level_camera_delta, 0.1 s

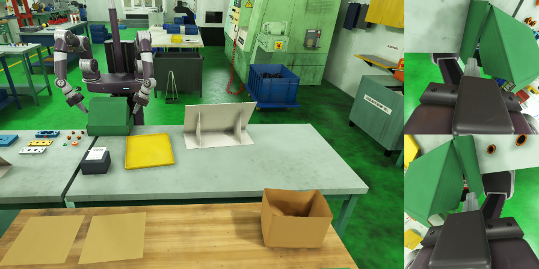R -744 721 1566, 50 86 3, -86 50 4, 0. L -428 721 1581, -50 86 -2, -85 -50 -15, 0. Base. Camera 1695, 1 49 87, 100 -2 0

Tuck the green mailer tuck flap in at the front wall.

R497489499 L503500490500500500501 B500500500
